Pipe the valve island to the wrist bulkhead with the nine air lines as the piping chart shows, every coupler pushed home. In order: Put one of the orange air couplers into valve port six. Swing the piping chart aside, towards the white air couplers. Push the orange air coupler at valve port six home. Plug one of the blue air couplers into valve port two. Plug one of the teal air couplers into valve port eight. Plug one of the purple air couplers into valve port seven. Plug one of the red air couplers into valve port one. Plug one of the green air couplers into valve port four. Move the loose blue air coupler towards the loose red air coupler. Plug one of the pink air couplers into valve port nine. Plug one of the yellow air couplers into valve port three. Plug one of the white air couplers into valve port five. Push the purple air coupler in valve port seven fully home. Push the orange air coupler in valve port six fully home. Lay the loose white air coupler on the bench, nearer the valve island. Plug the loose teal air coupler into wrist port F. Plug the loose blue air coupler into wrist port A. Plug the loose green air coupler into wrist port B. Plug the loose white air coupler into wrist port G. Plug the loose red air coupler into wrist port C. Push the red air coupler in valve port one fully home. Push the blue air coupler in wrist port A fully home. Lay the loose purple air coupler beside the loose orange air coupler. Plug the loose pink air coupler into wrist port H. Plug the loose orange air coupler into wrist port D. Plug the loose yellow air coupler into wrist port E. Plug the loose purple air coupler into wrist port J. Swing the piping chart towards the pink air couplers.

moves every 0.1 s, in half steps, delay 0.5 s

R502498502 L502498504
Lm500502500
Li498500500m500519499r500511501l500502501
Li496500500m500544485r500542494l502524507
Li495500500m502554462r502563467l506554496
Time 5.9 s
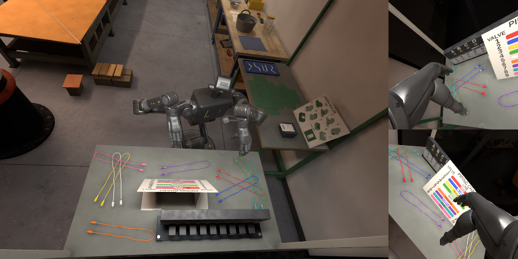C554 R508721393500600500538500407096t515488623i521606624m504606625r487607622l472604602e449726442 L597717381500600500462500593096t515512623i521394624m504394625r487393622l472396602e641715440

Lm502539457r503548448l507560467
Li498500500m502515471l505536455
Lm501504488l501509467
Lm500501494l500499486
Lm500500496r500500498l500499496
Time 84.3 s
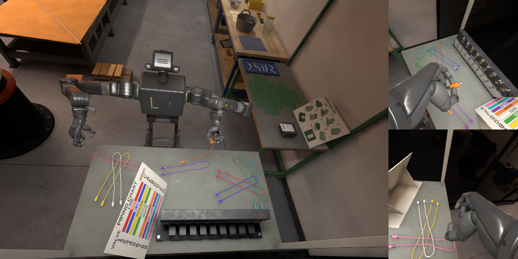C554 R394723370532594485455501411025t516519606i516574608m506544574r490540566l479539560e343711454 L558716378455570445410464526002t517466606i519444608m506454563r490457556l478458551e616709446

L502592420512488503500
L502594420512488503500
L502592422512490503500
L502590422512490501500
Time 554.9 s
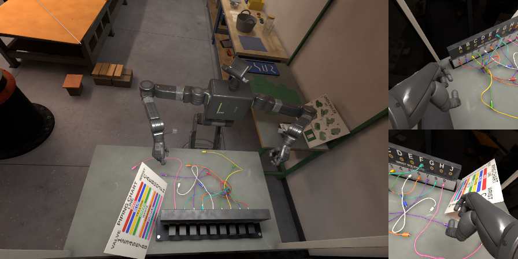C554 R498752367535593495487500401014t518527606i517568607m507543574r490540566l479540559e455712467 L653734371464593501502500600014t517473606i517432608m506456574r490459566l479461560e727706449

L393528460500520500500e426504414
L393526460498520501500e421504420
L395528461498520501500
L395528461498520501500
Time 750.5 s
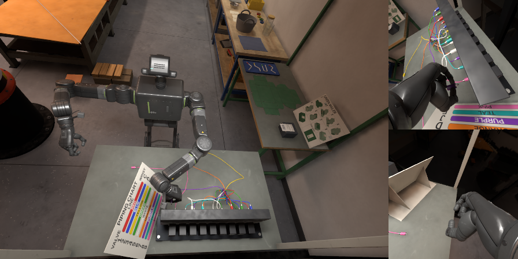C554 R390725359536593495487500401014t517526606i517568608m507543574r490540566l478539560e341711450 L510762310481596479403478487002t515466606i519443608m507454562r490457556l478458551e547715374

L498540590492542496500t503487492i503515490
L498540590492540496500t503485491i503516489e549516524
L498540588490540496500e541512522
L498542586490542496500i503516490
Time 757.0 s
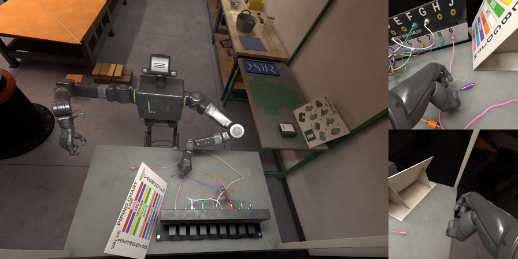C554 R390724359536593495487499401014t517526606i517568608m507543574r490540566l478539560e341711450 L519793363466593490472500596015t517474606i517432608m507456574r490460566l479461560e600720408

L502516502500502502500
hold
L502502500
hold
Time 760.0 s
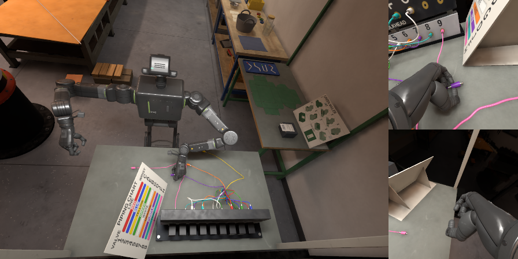C554 R390724359536593495487500401014t517526606i517568608m507543574r490540566l478539560e341711450 L511804361465593491474500597004t518468607i519442608m507456574r490460566l479461560e593729402

L500482500t501495498m500500497r500500497l501499497
L502474500m500500497r500500497
L502466498i501506497m500500497r500500497l500500498
L502460500m500500497r500500497l500500498
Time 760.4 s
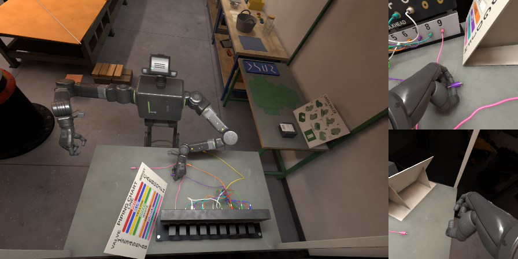C554 R390725359536593495487500401014t517526606i517568608m507543574r490540566l478539560e341711450 L511804361465593491474500597002t518466605i520443607m507456571r490460564l479461558e593729402

L502466500
L502480500m500500497r500499498l500499498
hold
hold
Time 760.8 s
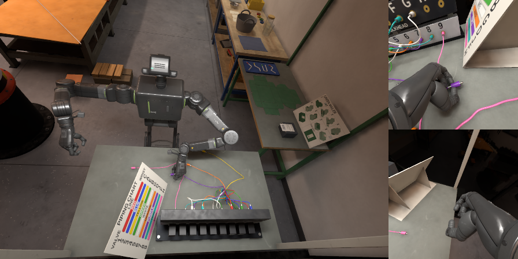C554 R390724359536593495487500401014t517526606i517568608m507543574r490540566l478539560e341711450 L511800361465593491474500597002t518466606i518443607m507456567r490460560l479460555e594727402

L502498500500502500500m500499499r499499499l500499499
L502488500500510500500
L502474498500520500500
L502462498500532500500r500498499e521454517
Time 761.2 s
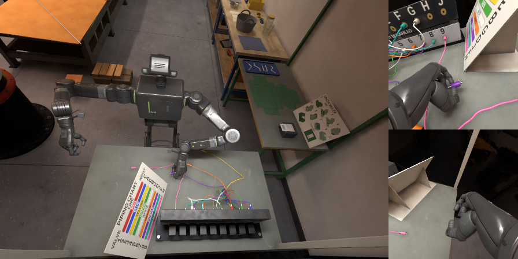C554 R390724359536593495487500401014t517526606i517568608m507543574r490540566l478539560e341711450 L511795361465593491474500597002t518466606i518443607m507456564r491460557l479460552e595724402

L502456498500540500500e525444521
L500452498500542500500e523442521
L500452498500544500500t501494496i501507497e515444519
L502452498500544500500t501495497i501506498
L502452498502544500500i501506497
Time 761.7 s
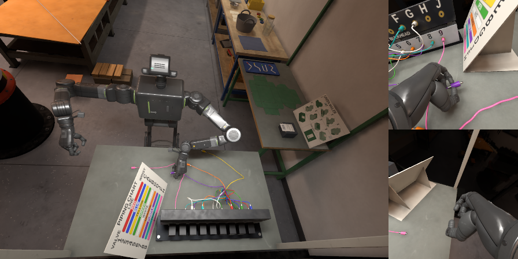C554 R390725359536593495487500401014t517526606i517568608m507543574r490540566l478539560e341711450 L511793361464593493480500598003t518466606i518443607m507455562r490459556l478459551e596722403

L504454498502542500500e505446514
L504454498500544500500t500495497i501507496e501460512
L506458500500544500500i501506497e505472514
L508460500500544500500e505480512
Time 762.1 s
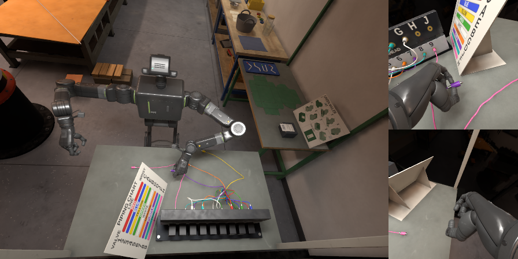C554 R390725359536593495487500401014t517526606i517568608m507543574r490540566l478539560e341711450 L511784361464593503508500600002t518466606i518443607m507455562r490457556l478458551e601711407

L512464503500542500500t500496498e504486510
L514466503500544500500e506502508
L518470505500544500500e508512508
L520474507500544500500
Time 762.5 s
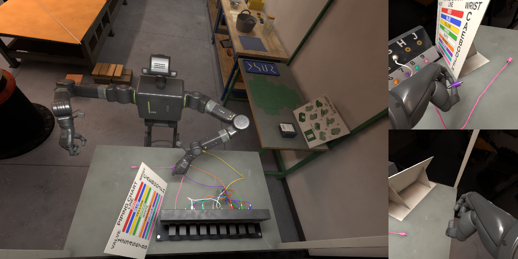C554 R390724359536593495487500401014t517526606i517568608m507543574r490540566l478539560e341711450 L511776362467593514536499593002t519466606i518442608m507455562r490457556l478458551e602701410

L524480509500544500500
L528482509502546502500
L534486509502546502500
L538490512500544500500
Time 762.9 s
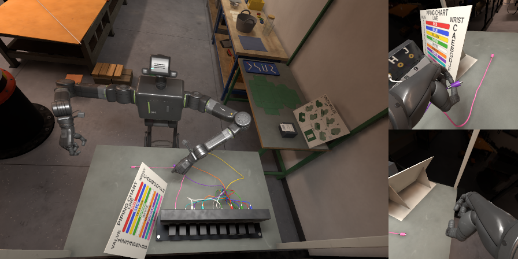C554 R390724359536593495487500401014t517526606i517568608m507543574r490540566l478539560e341711450 L513768362472594522561500579002t519466606i518442608m507455562r490457556l478458551e603698412

L540496512500542500500
L542502512500544500500
L540508512500544500500e493502486
L536510512500544498500e489502484
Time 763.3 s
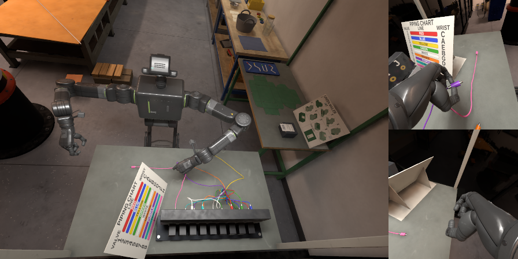C554 R390725359536593495487500401014t517526606i517568608m507543574r490540566l478539560e341710450 L518764364480593529582500558002t519466606i518442608m507455562r490457556l478458551e604702413

L532514509500542498500e487506479
L528520509500544500500e485510477
L524532507500544500500
L520538505500544500500
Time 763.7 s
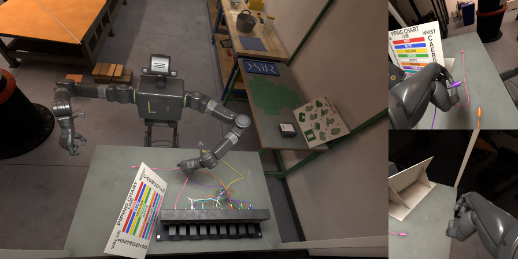C554 R390724359536593495487500401014t517526606i517568608m507543574r490540566l478539560e341711450 L525763366489593534595500531002t519466606i518442608m507455562r490457556l478458551e604705412

L512550505500542498500
L504560502500542498500
L500574502500542500500e462530456
L500582502500538500500e460534458
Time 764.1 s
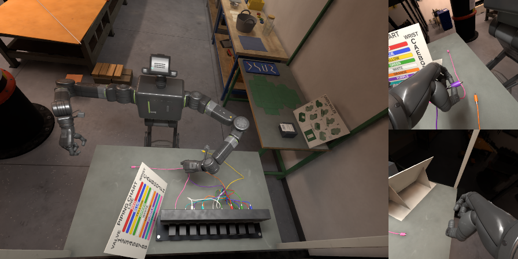C554 R390725359536593495487500401014t517526606i517568608m507543574r490540566l478539560e341710450 L532766368499593536600500502002t519466606i518442608m507455562r490457556l478458551e602707409

L502584502500526500500e465536466
L502578500500514500500t499495497i501507496
L502564500t499496497
L502544500
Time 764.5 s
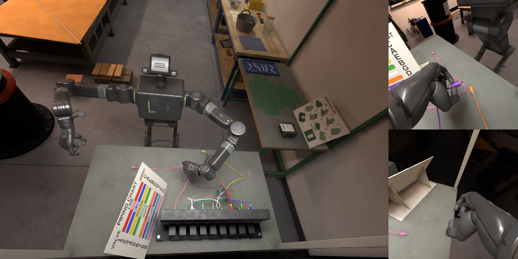C554 R390725359536593495487500401014t517526606i517568608m507543574r490540566l478539560e341710450 L535776369510593534596500473002t519466606i518442608m507455562r490457556l478458551e596711402

L502522500t500496498
hold
hold
L500498502
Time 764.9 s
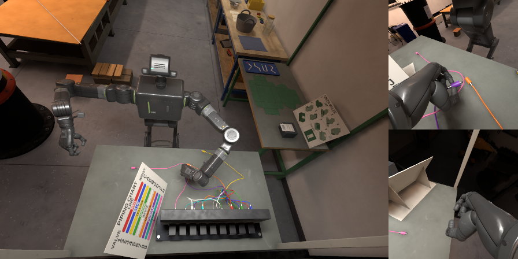C554 R390725359536593495487500401014t517526606i517568608m507543574r490540566l478539560e341711450 L535792369516593532589500455002t518466606i518442608m507455562r490457556l478458551e590718395

hold
L502502502
L502506500
L502514500
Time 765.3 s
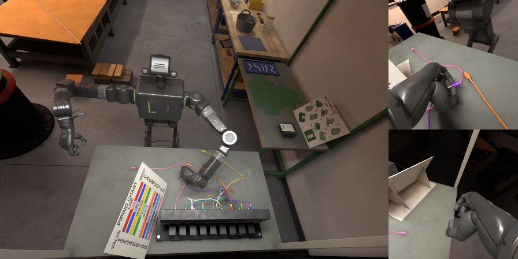C554 R390724359536593495487500401014t517526606i517568608m507543574r490540566l478539560e341711450 L535798369516593532589500454002t518466606i518443608m507455562r490457556l478458551e588721395

L500518502
L500520502
L500516502
L502510500498502500500
hold
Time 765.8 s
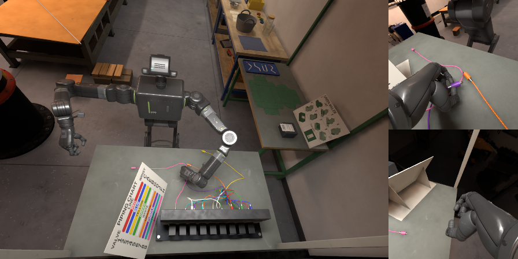C554 R390725359536593495487500401014t517526606i517568608m507543574r490540566l478539560e341711450 L535799369516593532589500455002t518466606i518443608m507455562r490457556l478458551e588722395

hold
Lt500493497i501508496
hold
Lt500494497
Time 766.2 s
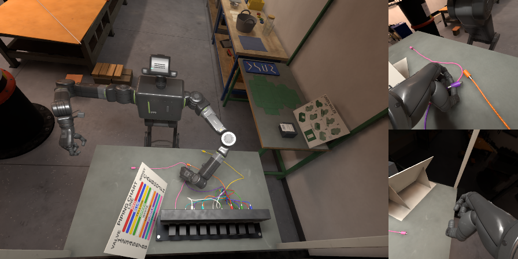C554 R390725359536593495487500401014t517526606i517568608m507543574r490540566l478539560e341711450 L535802369516593532589500455002t518466606i518443608m507455562r490457556l478458551e587724394

Lt500497498i501504498m500500503r500501502l500501501
Lt500503500i500496500m500501506r500502506l501502506
Lt500506501i499491500m499501510r500502509l501502505
Lt499507501i498490500m499501508l500501503
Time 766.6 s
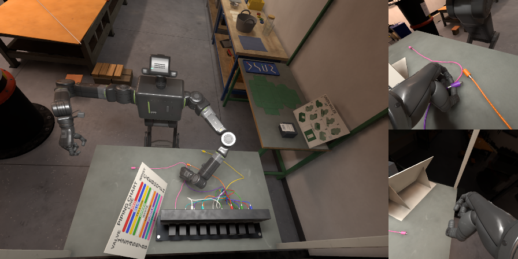C554 R390725359536593495487500401014t517526606i517568608m507543574r490540566l478539560e341711450 L535803369517594531589500454002t518466606i518443608m507455562r490457556l478458551e587724394

Li499494500m500500505r500500504l500500502
Lr500500502
Ll500500502
Ll500500502
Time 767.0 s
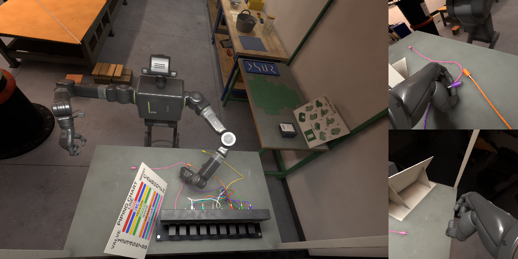C554 R390725359536593495487500401014t517526606i517568608m507543574r490540566l478539560e341711450 L535803369517594531589500454005t518468606i518440608m507456567r490459560l479460555e587724394

hold
hold
L500494500
L500486500
